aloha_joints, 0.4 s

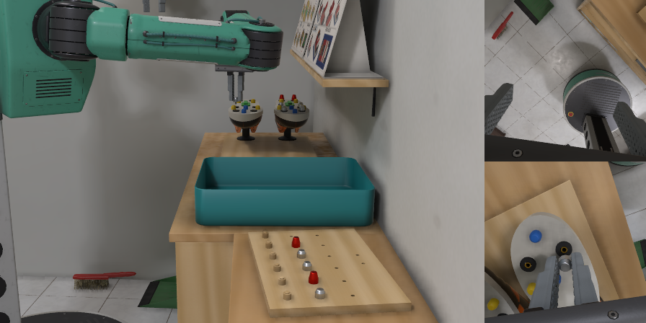R joints 84 28 -81 97 -94 97 -153, 588 -83 188, 0 0 -100, -67 75 0, 15. L joints 143 53 -125 94 120 -98 33, 552 373 437, 0 0 -100, 0 -100 0, 110. Torso joints 608. Base. Camera -349 -1545 431, 53 81 -24, 84 -55 0
[2.494, 0.923, -2.180, 1.636, 2.090, -1.713, 0.584, 1.00, 1.467, 0.486, -1.407, 1.696, -1.648, 1.694, -2.672, 0.13, 0.608, 0.000, 0.000, 0.000]

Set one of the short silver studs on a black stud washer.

[2.494, 0.923, -2.180, 1.636, 2.090, -1.713, 0.585, 1.00, 1.467, 0.490, -1.407, 1.700, -1.647, 1.695, -2.672, 0.00, 0.608, 0.000, 0.000, 0.000]
